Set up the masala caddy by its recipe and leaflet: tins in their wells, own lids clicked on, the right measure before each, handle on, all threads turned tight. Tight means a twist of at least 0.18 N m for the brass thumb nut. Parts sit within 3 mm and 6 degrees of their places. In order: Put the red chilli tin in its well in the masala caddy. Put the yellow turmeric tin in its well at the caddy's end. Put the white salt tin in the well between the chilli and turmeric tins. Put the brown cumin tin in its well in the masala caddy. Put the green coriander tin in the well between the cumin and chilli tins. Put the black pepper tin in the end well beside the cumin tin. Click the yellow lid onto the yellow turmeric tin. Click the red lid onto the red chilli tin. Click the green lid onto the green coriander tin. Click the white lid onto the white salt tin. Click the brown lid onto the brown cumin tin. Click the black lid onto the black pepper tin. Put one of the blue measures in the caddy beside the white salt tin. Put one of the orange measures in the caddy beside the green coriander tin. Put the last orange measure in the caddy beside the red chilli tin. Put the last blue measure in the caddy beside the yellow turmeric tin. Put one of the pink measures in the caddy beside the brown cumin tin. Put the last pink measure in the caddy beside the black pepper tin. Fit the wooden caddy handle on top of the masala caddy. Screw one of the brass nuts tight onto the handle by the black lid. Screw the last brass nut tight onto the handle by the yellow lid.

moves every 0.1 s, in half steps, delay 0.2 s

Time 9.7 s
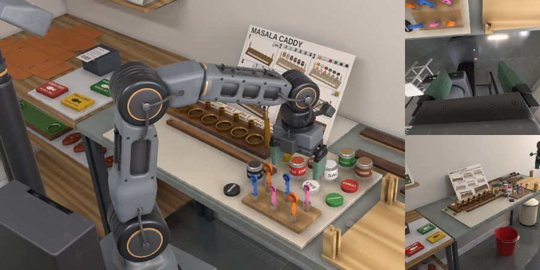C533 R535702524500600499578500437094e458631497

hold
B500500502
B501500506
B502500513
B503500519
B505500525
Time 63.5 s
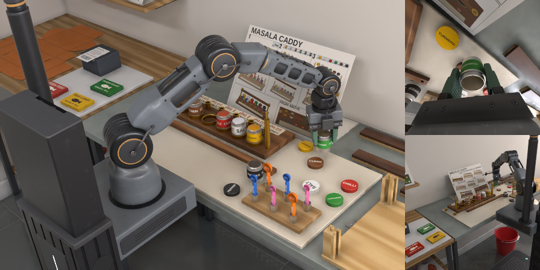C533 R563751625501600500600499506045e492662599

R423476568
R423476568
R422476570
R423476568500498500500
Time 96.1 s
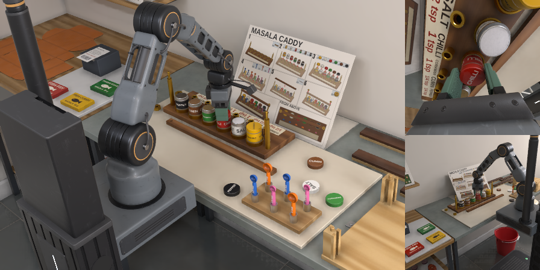C533 R494750666500600500484500401047e458644614

hold
hold
R498500499500500500510
hold
hold
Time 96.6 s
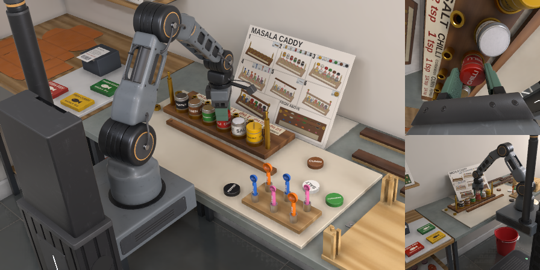C533 R494750665501600500484500401047e458644614

hold
hold
hold
hold
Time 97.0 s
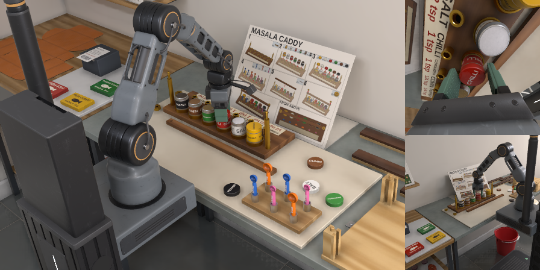C533 R494750665500600500484500401057e458644614

hold
R507472500
R517448500
R549452495
R583470492
R602490490499498502500
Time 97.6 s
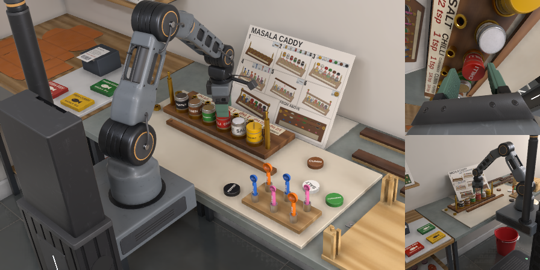C533 R499742665501600500484500401057e458643611

R607502489500498500500
R605508478
R599510462
R588512444500498500500
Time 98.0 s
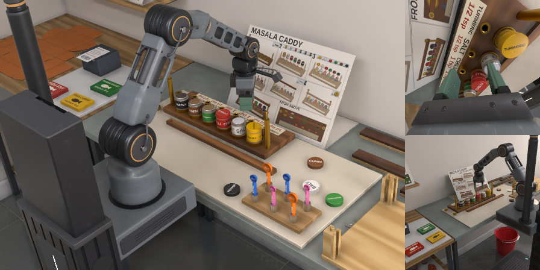C533 R520741663500600500485500401057e470649612

R581512429
R567512417499498497500
R557512408
R546510405
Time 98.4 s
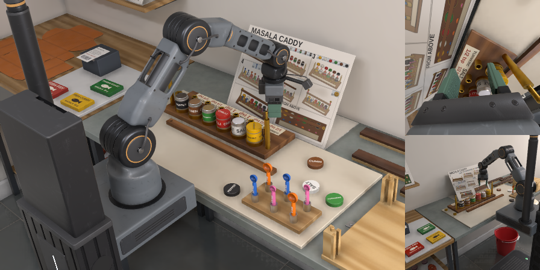C533 R539744649499600500486500401057e479653606

R540510401
R535510397500498500500
R531510395
R531510395
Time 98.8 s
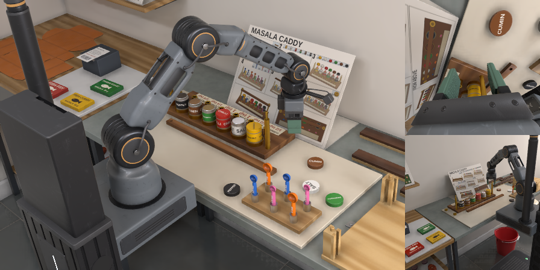C533 R549746628500600500487500401057e483652597

R530510397
R530512397498498499500
R530512397
R529510396
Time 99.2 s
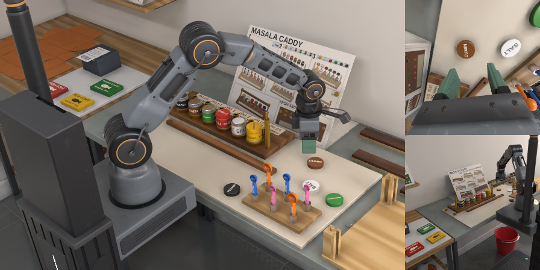C533 R556748605500600501488501401057e487653587

R530510397
R529516398
R528524407498498499500
R519532438
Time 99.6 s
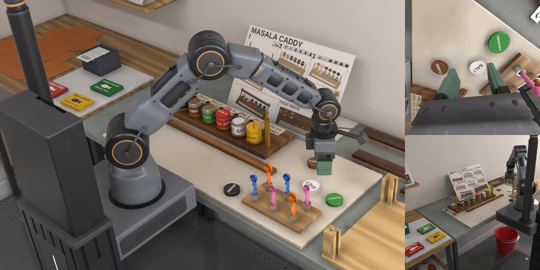C533 R562751582500600501489501401057e491657577

R507536473
R502524494
hold
R500500500
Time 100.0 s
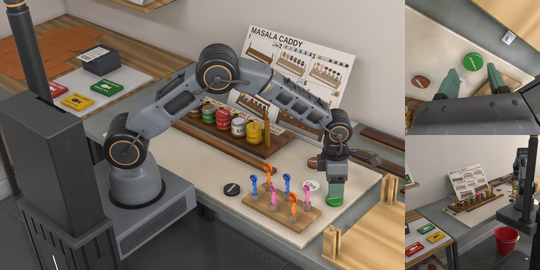C533 R565758570500600500490500401057e495661573

hold
hold
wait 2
R500522500
R498542499
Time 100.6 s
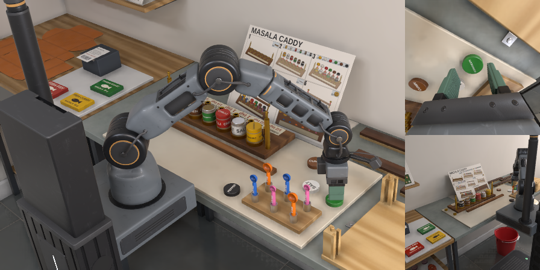C533 R566759570501600500490500401057e495661573

R498544499
R500532500
R499518502
hold
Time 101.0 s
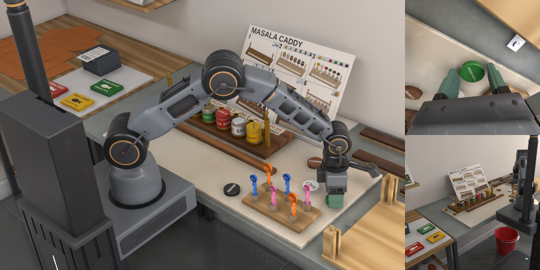C533 R565767570500600500490500401057e498666573

R500500500
hold
R500500500500500500460
R500500500500500500460
R500500500500500500460
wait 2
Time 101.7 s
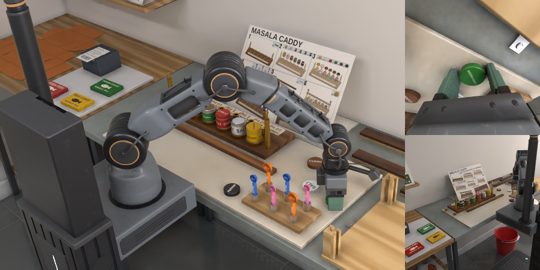C533 R565767570500600500489500401057e498666573

R500500500500500500460
R500500500500500500490
R500500500500500500490
R500496500500500500490
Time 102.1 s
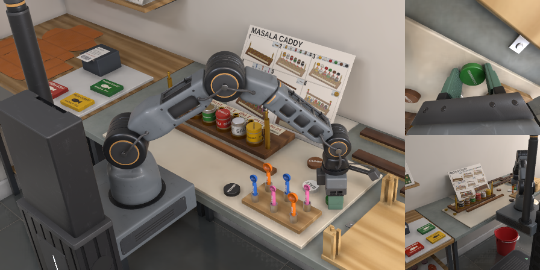C533 R565767570500600500489500401047e498666573

R500474500
R500446500
R499420502
R493406507
R474414523
